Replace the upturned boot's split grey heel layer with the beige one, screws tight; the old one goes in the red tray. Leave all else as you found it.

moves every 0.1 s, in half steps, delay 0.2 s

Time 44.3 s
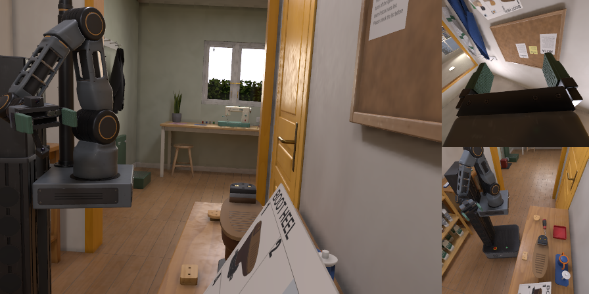C508 R402518454580507440560489579094e388450532

hold
B501500496
B505500484
B509500467
B513499452
B516499442
R498500499 B518499435
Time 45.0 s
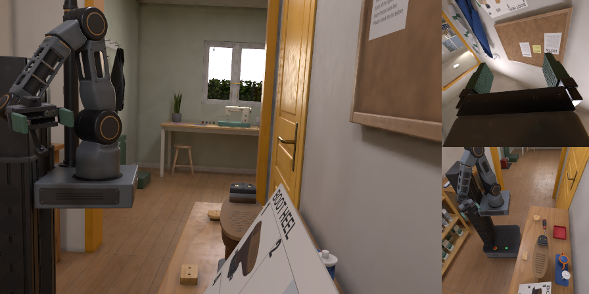C508 R399518454576507435565489575094e390450532

B519499432
B520499432
B519499436
B516499443
B512499456
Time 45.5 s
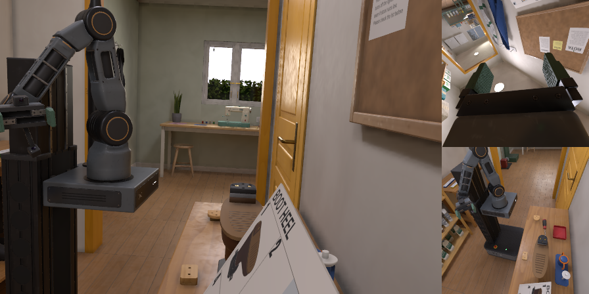C508 R387518452557507418582489556094e398450530

B509500469
R502500501 B505500485
R502500501
hold
hold
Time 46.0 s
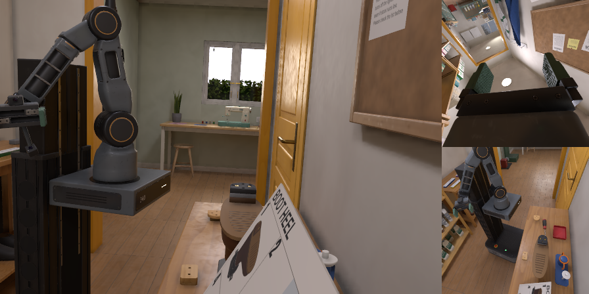C508 R381518453546507412588489545094e402450529

hold
hold
R504500499499498504500
R527504493498484522500
R551510488493470544500
R562512487489464553500
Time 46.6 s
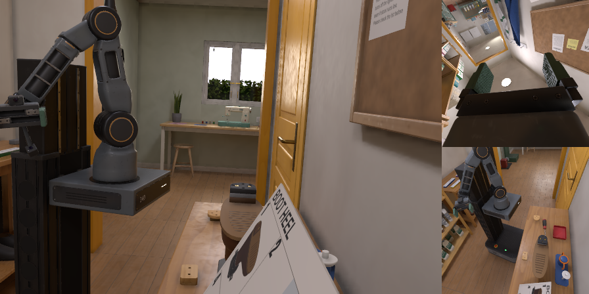C508 R382518453547507412588491546094e403450529

R563512491487462552500
R560512495484458554500
R557512496482456555500
R557512498478454554500
R556512502476452555500
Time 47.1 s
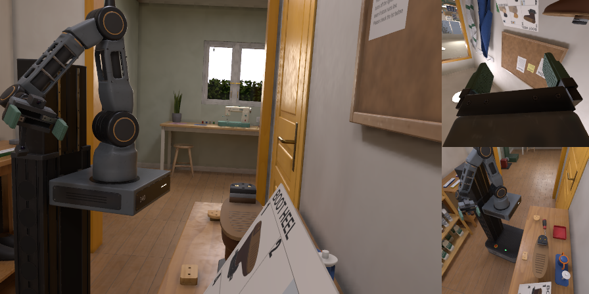C508 R398521450567525430561535571094e406450529

R551514502472450554500
R551514502470446554500
R549514502468442553500
R547512503464438552500
R543512504463438550500
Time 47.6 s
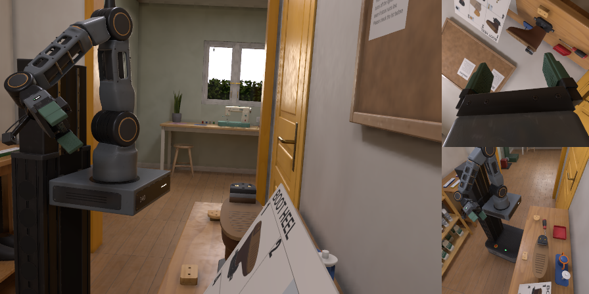C508 R413525451575549455496571571094e410449531

R541512502461436549500
R539512501460434545500
R536510498461432543500
R534510497463434541500
R535508495462432539500
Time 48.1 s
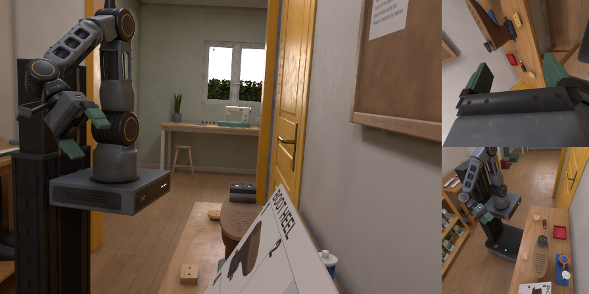C508 R425529451567571477431570517094e411449532

R535506494463430535500
R536508492465430534500
R536508490463430533500
R539504488464428531500
R539504488466428530500
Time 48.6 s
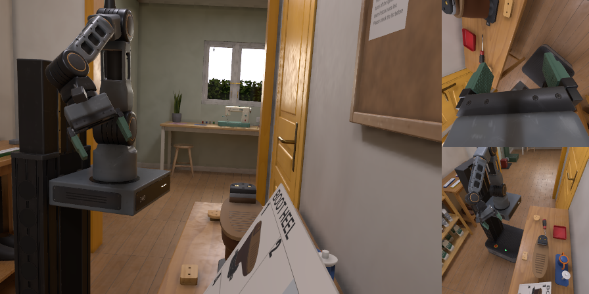C508 R435531450550586487425535444094e412449531

R541504487466428530500
R546504486467428528500
R548504487469426528500
R550504487469426527500
R553504488469426527500
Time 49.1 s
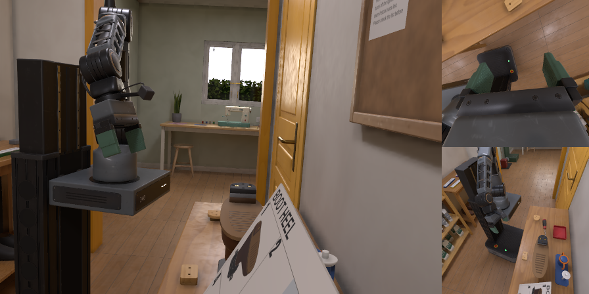C508 R446533447533593485479492403094e413449528

R557504490470428525500
R563504491470426525500
R566504494470424525500
R570504497472424525500
R571504500472426525500
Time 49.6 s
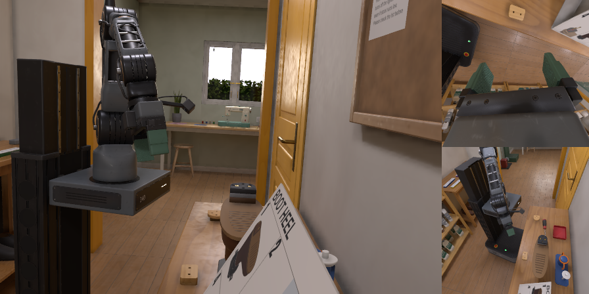C508 R462534444522595477552468421094e417450524

R576504503472426525500
R579504508472424523500
R582506513470424523500
R584504518470426523500
R585504523470426523500
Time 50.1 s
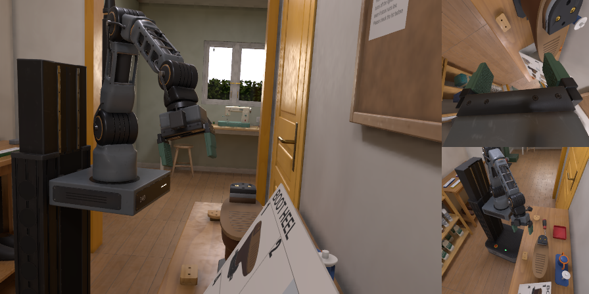C508 R482535445521592466596474488094e424452520

R576506524474434519500
R564506525478446517500
R535502514489470509500
R511500505498490501500
hold
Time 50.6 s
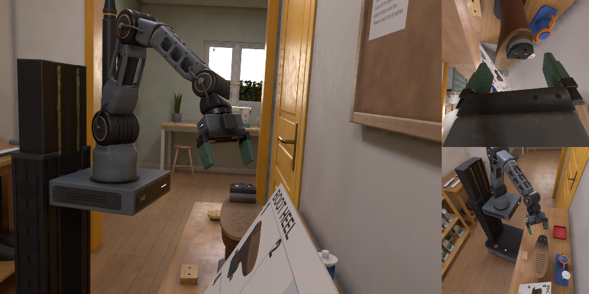C508 R504537451527587458585499553094e432454519

hold
R505516524501508498461
R510536553500514500500
R512548574502516501500
R513556583504518501500
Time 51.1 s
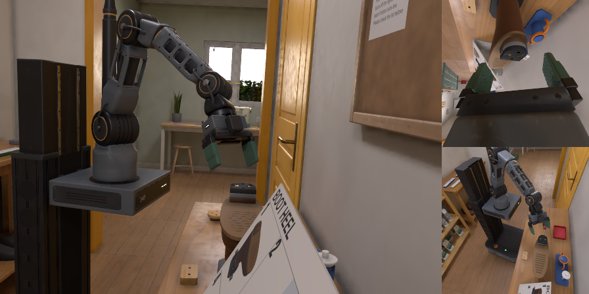C508 R505538453528586458583500555094e433454519

R515558586502520501500
R516560588502520501500
R515558586502520499500
R513558585502522499500
R514558587502522501500
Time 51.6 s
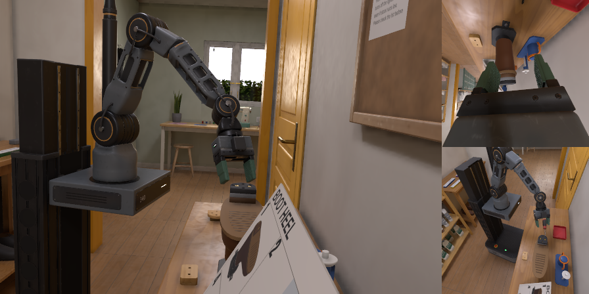C508 R509553476520587455592500540060e440455523

R517558586500520500500
R515558586500520500500
R513556585502520501500
R513550577500518500500
R509540561501514498500
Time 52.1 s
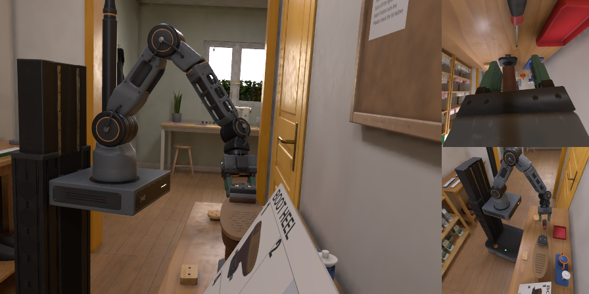C508 R512569500510587451598500521055e453461530

R505524535
R501508511500502500500
hold
hold
R499524498
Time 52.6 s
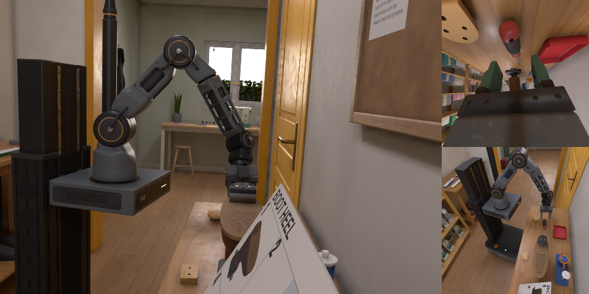C508 R514578513505587450599500510055e462467536

R495548496502502501500
R497556497
R498550499
R498540499
R500528500
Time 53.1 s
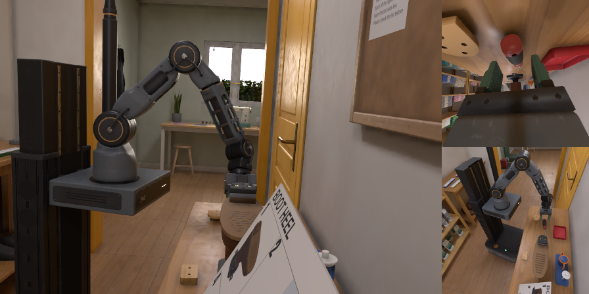C508 R514586513504587451600500509055e467471536

R500514500
R500504500
hold
hold
R500500500500500500460
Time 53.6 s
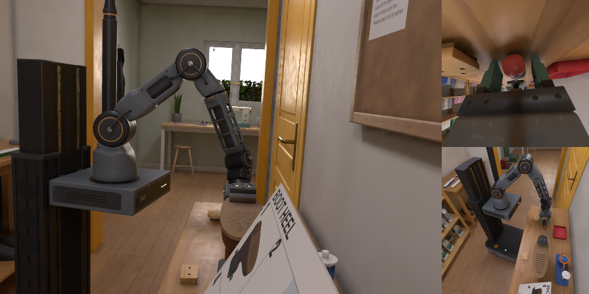C508 R514593513504587451600500510055e471475536

R500500500500500500460
R500500500500500500460
hold
hold
R500500500500500500460
R500500500500500500463
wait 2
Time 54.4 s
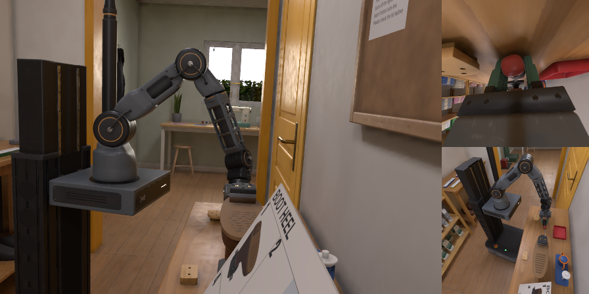C508 R514593513505587451600500510033e471475536

hold
R500468492498512493505
R499432483496528484500
R497414466493548473500
R497410447492562462500
R496408436491568458500
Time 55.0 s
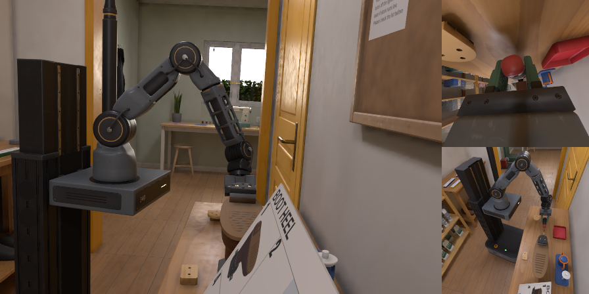C508 R513583510505586448600492495033e466471535

R494410434489568457500
R497412430488568455500
R495416430489566453500
R493416429489564451500
R496414428490564449500
